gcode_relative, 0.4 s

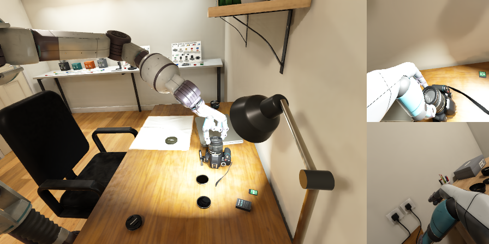R 460 -577 917, 88 32 -35, 39 -90 17, 119, tips 21 -14 152, 30 130 154, 6 130 155. L 766 240 865, -3 -9 -100, -96 -28 5, 33, tips 21 -22 153, 21 -95 155, 8 -55 78. Base. Camera 571 -462 1348, 7 88 -47, 99 -13 -9

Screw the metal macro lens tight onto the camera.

T2 G91 G1 X0.0 Y-0.5 Z-0.7 A0.1 B-3.0 C-28.0 S18.5
